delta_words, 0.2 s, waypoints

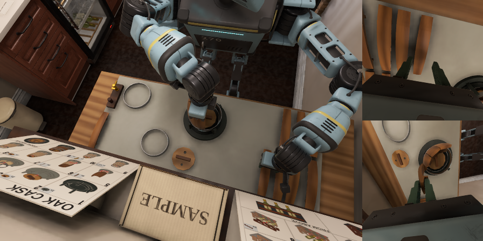R 0 634 267, -1 100 1, 27 0 96, 13. L 258 825 103, -3 100 -1, -95 -3 32, 51. Base. Camera 929, -10 93 35, 99 11 0

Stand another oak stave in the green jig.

R right 1 up 1 away 1 close 13 L down 5 near 7 tipaway 1 ccw 3 tipright 2 B500500500
